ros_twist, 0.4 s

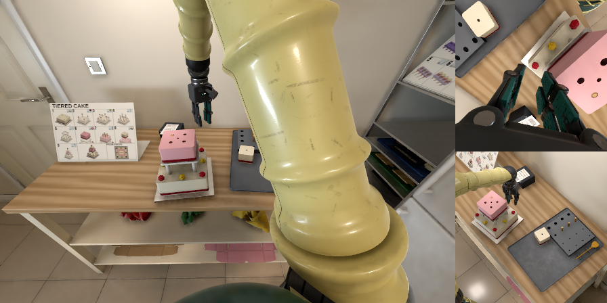R 717 -375 263, 1 1 -100, 7 100 1, 31. Base. Head -37 38. Camera 118 -52 616, 62 -48 -62, -61 -80 0

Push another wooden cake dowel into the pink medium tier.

twist: {linear: {x: -0.016, y: -0.230, z: -0.069}, angular: {x: -0.01, y: 0.01, z: -0.47}}
gripper: {position: 0.031}
cmd_vel: {linear: {x: 0.000, y: 0.000}, angular: {z: 0.000}}
head: {pan: 0.00, tilt: 0.00}
